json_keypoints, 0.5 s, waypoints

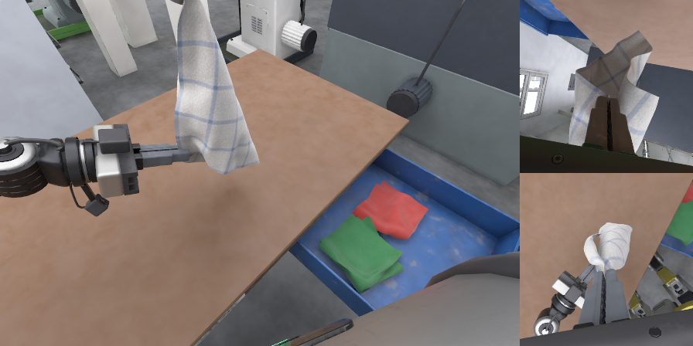R 432 -53 1259, 11 -2 -99, -50 -87 -3, 2. L 420 12 1025, 11 -94 -32, 99 12 0, 2. Base. Head -19 52. Camera 111 -24 1330, 58 -20 -79, -32 -95 0
{"right": {"points": [419.1, -50.2, 1378.4, 437.3, -43.5, 1259.4, 426.2, -62.8, 1258.7]}, "left": {"points": [407.0, 125.0, 1063.0, 431.3, 13.3, 1024.9, 409.6, 10.7, 1025.0]}, "base": [0.0, 0.0, 0.000], "head": [-0.330, 0.909]}

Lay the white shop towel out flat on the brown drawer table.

{"right": {"points": [412.7, -74.7, 1366.1, 424.7, -66.2, 1246.5, 404.1, -72.8, 1245.9]}, "left": {"points": [375.3, 166.3, 1111.9, 398.6, 65.2, 1050.8, 378.6, 62.5, 1050.9]}, "head": [-0.329, 0.908]}
